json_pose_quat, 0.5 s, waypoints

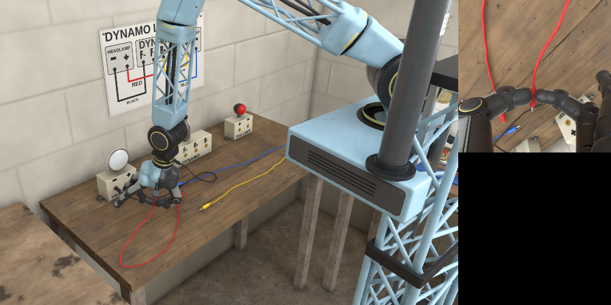R 555 372 914, 26 7 -96, 64 73 23, 3, tips 0 -16 156, 30 103 172, 0 11 159, -30 100 174. Base. Camera -369 865 1692, 66 -56 -50, -64 -77 3
{"arm": {"position": [0.555, 0.372, 0.914], "rotation": [0.112, 0.356, 0.924, 0.080], "gripper": 0.003, "thumb": [0.000, -0.016, 0.156], "index": [0.030, 0.103, 0.172], "middle": [0.000, 0.011, 0.159], "ring": [-0.030, 0.100, 0.174]}, "base": [0.000, 0.000, 0.000]}

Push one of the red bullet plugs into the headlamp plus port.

{"arm": {"position": [0.588, 0.357, 0.919], "rotation": [0.118, 0.146, 0.962, 0.197], "gripper": 0.000, "thumb": [0.000, 0.001, 0.146], "index": [0.030, 0.094, 0.177], "middle": [0.000, -0.016, 0.140], "ring": [-0.030, 0.095, 0.176]}, "base": [0.000, 0.000, 0.001]}
